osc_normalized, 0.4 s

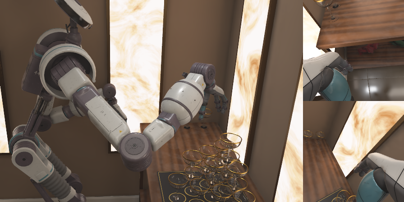R 686 -374 1087, 0 0 -100, 93 37 0, 119, tips 21 -12 152, 30 128 154, 6 128 154. L 365 210 747, -42 -26 -87, -89 -8 46, 119, tips 21 14 152, 30 -130 154, 6 -130 154. Base. Camera -86 -1654 1732, 32 87 -38, 94 -33 4

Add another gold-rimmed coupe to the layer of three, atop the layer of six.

[0.054, 0.642, -0.178, -0.002, -0.005, 0.042, -1.00, 0.000, 0.000, 0.000, 0.000, 0.000, 0.000, 0.000, 0.000, 0.000, 0.000, 0.000, 0.000, 0.000, 0.000, 0.000, -1.00, 0.000, 0.000, 0.000, 0.000, 0.000, 0.000, 0.000, 0.000, 0.000, 0.000, 0.000, 0.000]
